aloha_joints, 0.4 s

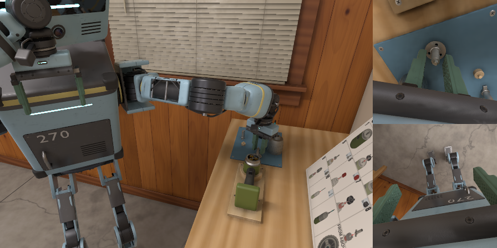R joints 136 6 -59 102 -59 115 -71, 299 2 371, 0 0 -100, 0 -100 0, 110. L joints 126 17 105 96 81 71 -4, 287 661 44, 0 0 -100, -95 -30 0, 26. Torso joints 426. Base. Camera 930 72 615, -80 35 -48, 40 92 -1
[2.193, 0.303, 1.838, 1.684, 1.412, 1.234, -0.062, 0.24, 2.373, 0.110, -1.031, 1.789, -1.035, 2.009, -1.239, 1.00, 0.426, 0.000, 0.000, 0.000]

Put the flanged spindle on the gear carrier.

[2.177, 0.308, 1.853, 1.679, 1.427, 1.224, -0.064, 0.00, 2.371, 0.111, -1.032, 1.791, -1.036, 2.008, -1.239, 1.00, 0.426, 0.000, 0.000, 0.000]
